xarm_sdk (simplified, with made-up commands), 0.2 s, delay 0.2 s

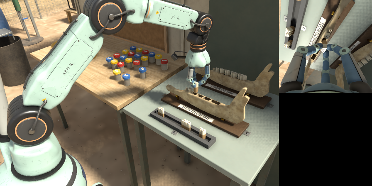R 574 -122 138, 2 0 -100, 100 9 2, 10, tips 0 -17 147, 9 6 147, -9 7 147. Base. Camera -70 -625 647, 47 68 -56, 78 -62 -10
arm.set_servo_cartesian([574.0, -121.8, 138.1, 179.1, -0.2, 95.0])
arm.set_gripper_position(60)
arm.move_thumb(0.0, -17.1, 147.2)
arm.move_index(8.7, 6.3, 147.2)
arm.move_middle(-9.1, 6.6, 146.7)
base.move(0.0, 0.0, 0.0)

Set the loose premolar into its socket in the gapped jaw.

arm.set_servo_cartesian([572.5, -121.1, 127.9, 178.4, -0.6, 95.0])
arm.set_gripper_position(0)
arm.move_thumb(0.0, -7.8, 143.3)
arm.move_index(8.1, 0.5, 145.8)
arm.move_middle(-9.6, 1.8, 146.0)
base.move(-0.1, 0.0, 0.0)
